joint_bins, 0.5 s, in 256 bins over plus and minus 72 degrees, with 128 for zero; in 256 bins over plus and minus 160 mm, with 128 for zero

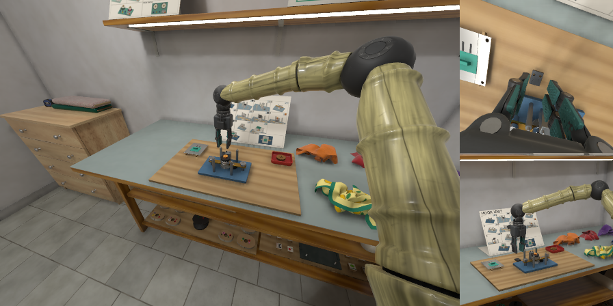R joints 129 19 47 83 -47 -73 65, 829 -66 86, -1 1 -100, -38 -92 0, 36. Torso joints 395. Base. Head -7 32. Camera 140 -11 465, 84 -10 -54, -12 -99 0

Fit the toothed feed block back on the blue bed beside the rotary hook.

126 127 127 128 128 130 128 82 128 128 128 128 128 128
